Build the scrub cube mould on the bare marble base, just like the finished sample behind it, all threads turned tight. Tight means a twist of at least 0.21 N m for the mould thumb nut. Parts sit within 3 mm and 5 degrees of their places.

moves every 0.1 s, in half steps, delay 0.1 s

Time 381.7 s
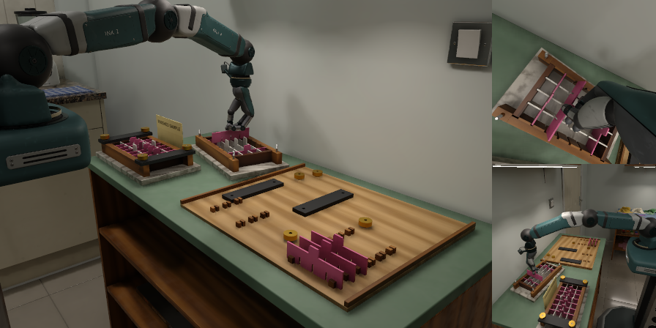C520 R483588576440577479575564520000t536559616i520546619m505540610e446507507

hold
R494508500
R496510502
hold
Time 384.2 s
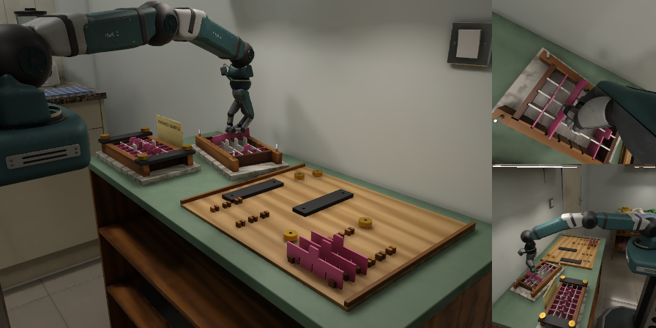C520 R483590577440577479575563521000t536559616i520545619m505540610e446509507

R500514502
R500516502
R500518502
R502500500500500500500
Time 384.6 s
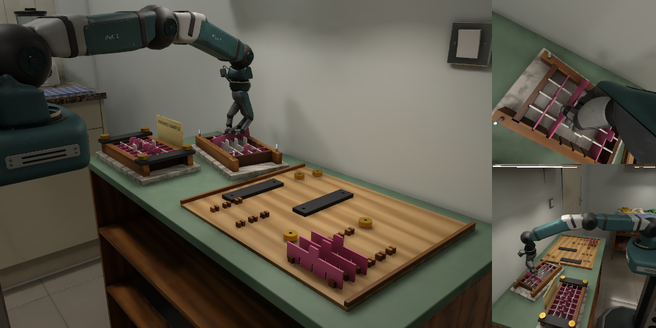C520 R483592578440578479575563521000t536557617i520543618m505540610e446511508

hold
R500500500
hold
hold
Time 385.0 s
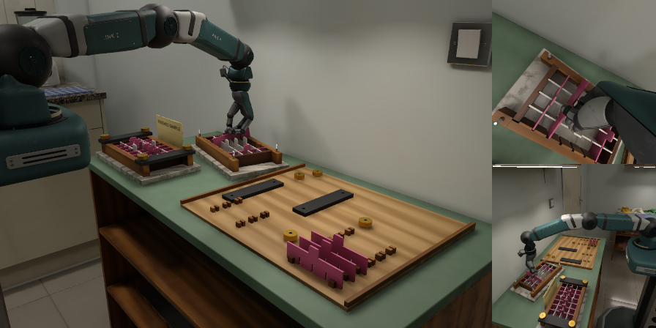C520 R483591578440578479575563521000t537558616i520545619m505540610e446510508

Rt494502500
hold
R500492498498502502500
R500484498
R500476500500500500500
R500474500
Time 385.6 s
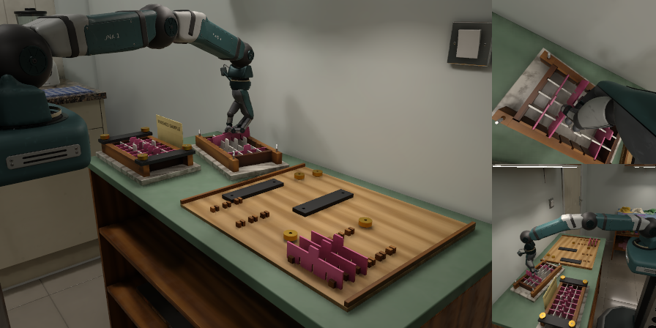C520 R483589578440577479574564520000t536558616i520545619m505540610e446509507

R500480494500498500500
R499490486500496500500
R499496482500496500500
R499500482500496500500
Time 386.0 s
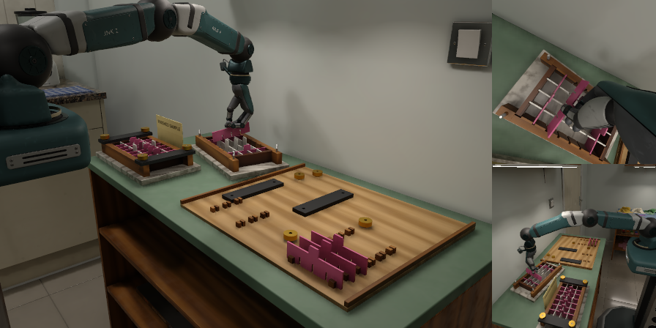C520 R482586576440577478574564522000t537558616i520545619m505540610e446503506

R501506488500496500500
R500510496
R502510504
R502512506
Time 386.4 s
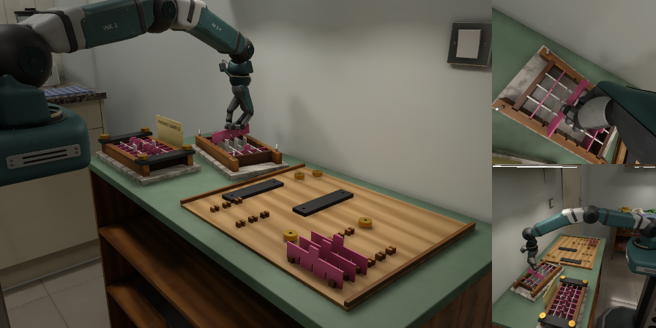C520 R483587574441577477574564523000t537558616i520545619m505540610e446503506

R504512506
R504510504
hold
R498506500
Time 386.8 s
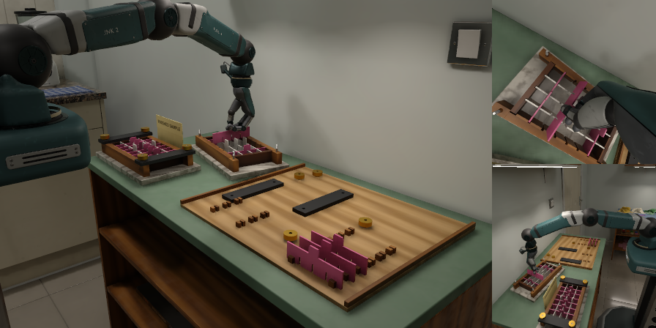C520 R484589575441577477574564523000t537558617i520544618m505540610e446506506

hold
R498506500
hold
hold
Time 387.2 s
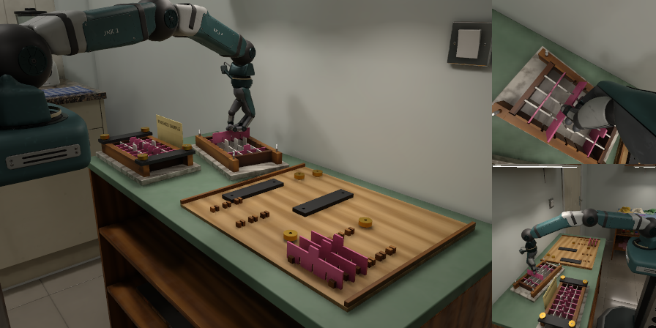C520 R484589575441577477574564523000t537558617i520544618m505540610e446506506

R496498502
R496492504
R493492512
R493494516
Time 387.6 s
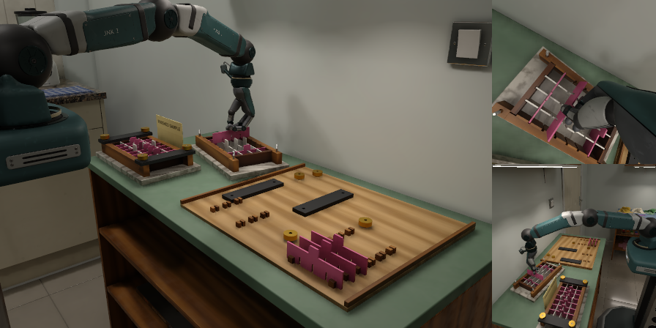C520 R483588576441577477574564523000t537558616i520545619m505540610e446507507

R495498512
hold
R500500500
hold
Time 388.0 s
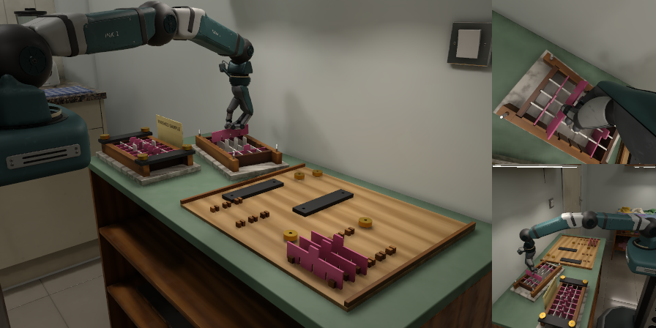C520 R482587578441577477574564523000t537558616i520545619m505540610e446509507

hold
R498498496
R496498492
R497498488500498500500
R496500492
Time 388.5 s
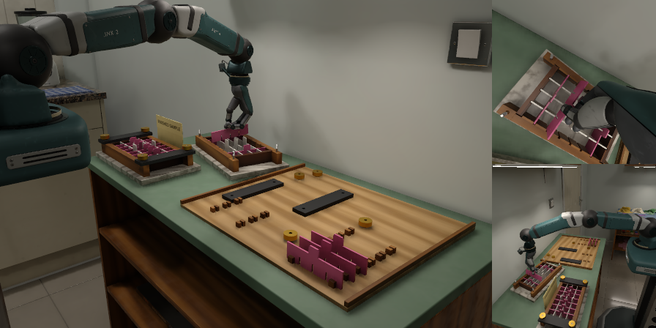C520 R482587577441577477574564523000t537558616i520545619m505540610e445505507

R498504496
R498508498
R500508498
R500508500
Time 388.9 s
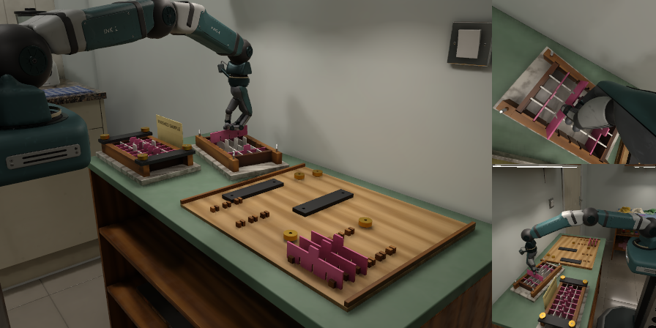C520 R481588576441577476573564524000t537558616i520545619m505540610e445505507

R500508500
R498508500
R498506498
R498508498
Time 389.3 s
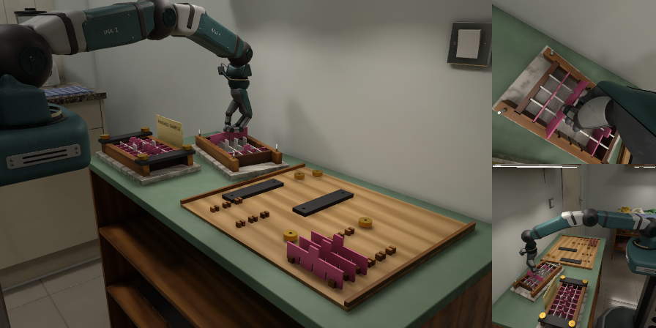C520 R482590576441577476573564524000t537559616i520545619m505540610e445505507

R498512498
R498514500
R500500500500500500500
hold
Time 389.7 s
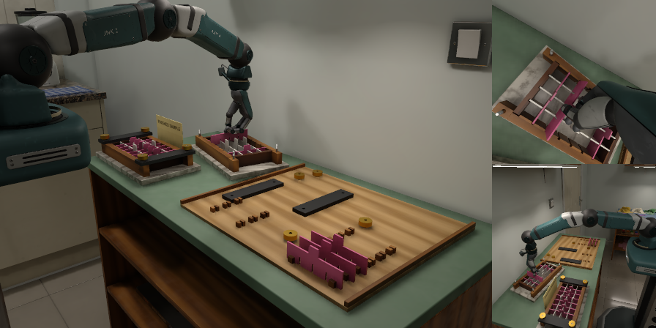C520 R482591576441577477574563524000t537559616i520545619m505540610e446506507

hold
hold
hold
hold
hold
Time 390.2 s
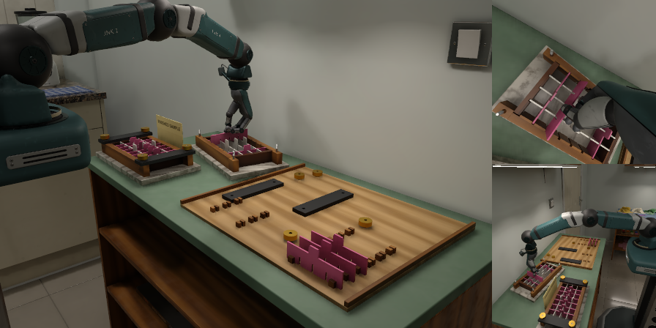C520 R482590576441577477574563524000t537559616i520546619m505540610e446506507

R500498498
R500496498500498500500
R502496498500496500500
R502500496
R502504498500498500500
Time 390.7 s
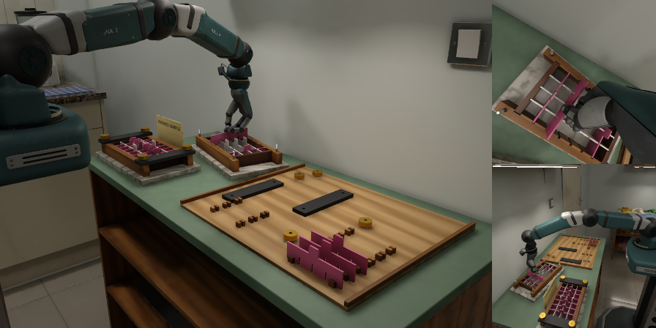C520 R482590576441577476573563525000t537559616i520546619m505540610e446506507

R502504498
R500504498
R500504498
R498506498
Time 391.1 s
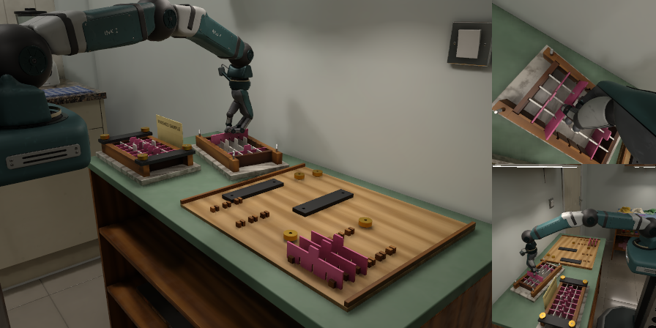C520 R482590576441577476573563525000t537559616i520546619m505540610e446506507

R496506498
hold
R498506500
hold
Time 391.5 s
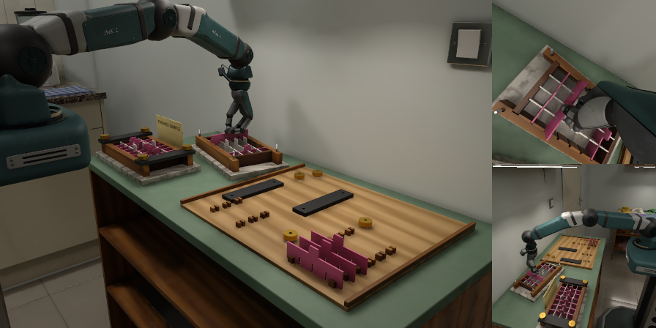C520 R482590576442577476573563526000t537559616i520546619m505540610e446506507

R500506500
hold
R500506498
R498508500
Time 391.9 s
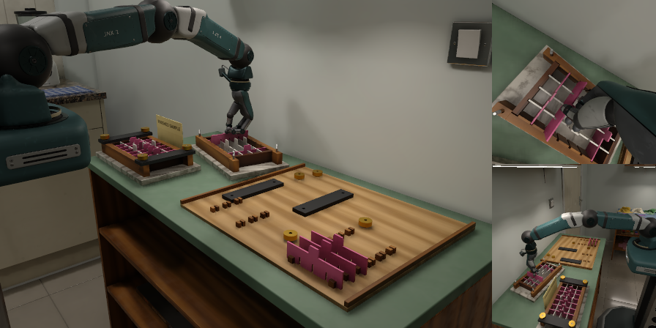C520 R483591576442577476573563525000t537558616i520546619m505540610e446507507

R498510504
R496512504
R496514504
R500500500
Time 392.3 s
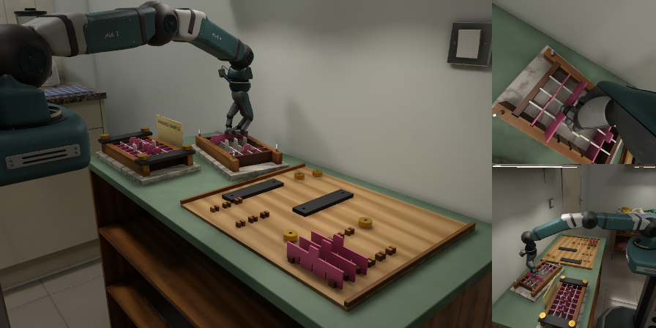C520 R482592577442577476573563526000t537558617i520544618m505540610e446509507

R500498500
hold
hold
hold
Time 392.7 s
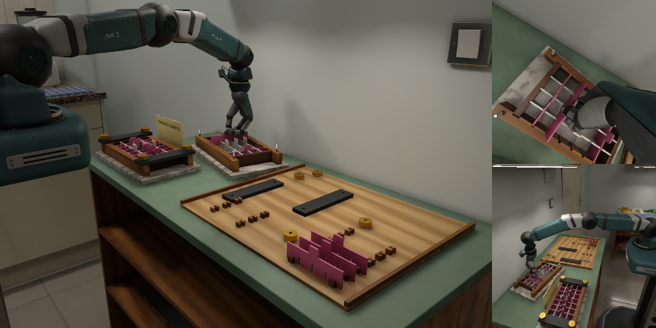C520 R482592577441577475573563525000t537558616i520545619m505540610e446509507

hold
R498500500t496494503
Rt499493502
hold
R498500500t500492503
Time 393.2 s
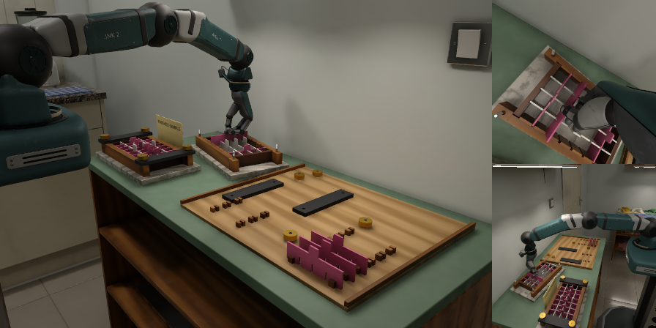C520 R482592577441577476573563525000t538556617i520544618m505540610e446509507

Rt500489504
Rt500489504
Rt500489504i500499500
hold
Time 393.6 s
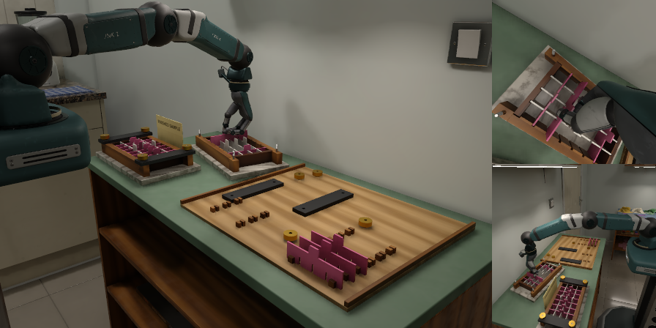C520 R482592577441577475573563525000t538545621i520544618m505540610e446509507

Rt500502500
Rt500507498
Rt500508497
hold
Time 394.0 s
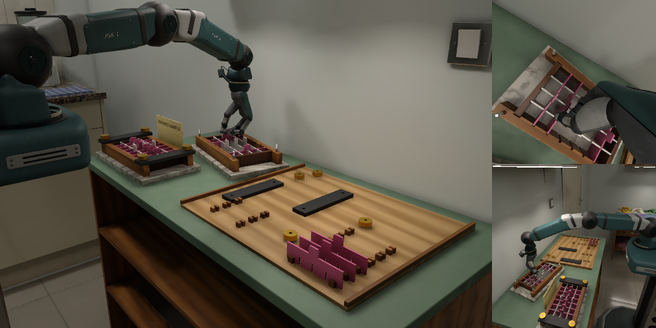C520 R482592577441577475573563525000t538545621i520543618m505540610e446509507

hold
hold
hold
hold
hold
Rt499497502
Rt500497502
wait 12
Rt500496501
hold
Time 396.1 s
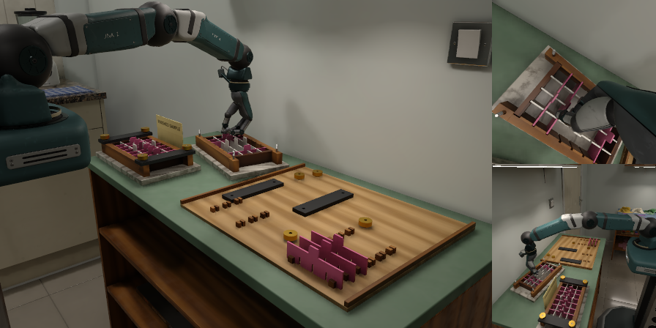C520 R482592577441577475573563525000t538545621i520543618m505540610e446509507

hold
hold
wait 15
R500482498t506499499
R500464498
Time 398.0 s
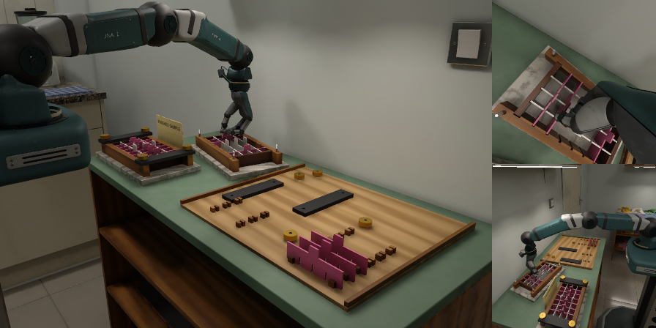C520 R482592577441577475573563525000t538542622i520543618m505540610e446508507

R500456498t506500499
R500462498t505500499
R500476500t505500499
Rt505500499
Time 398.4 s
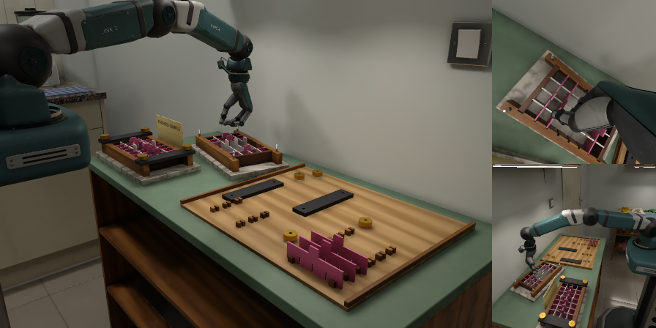C520 R482584577441577476573563525000t545541621i520543618m505540610e445504507

Rt505500499
Rt504500499
Rt497508497
hold
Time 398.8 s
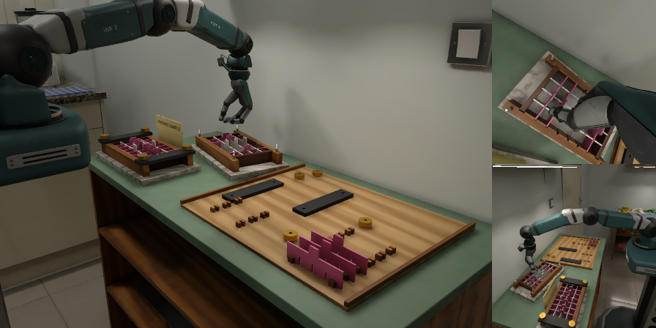C520 R482583577441577475573563525000t552541620i520543618m505540610e445503507

hold
hold
hold
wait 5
R509500481500494500500
